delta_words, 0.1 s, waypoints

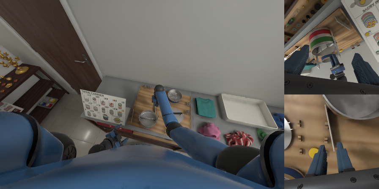R 133 821 416, 0 99 -11, -100 1 2, 24. L -134 698 142, 36 74 57, -47 -38 80, 94. Base. Camera 940, 0 84 55, 100 0 0

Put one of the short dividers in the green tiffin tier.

R down 35 tipaway 0 L down 1 tipaway 0 B500500500
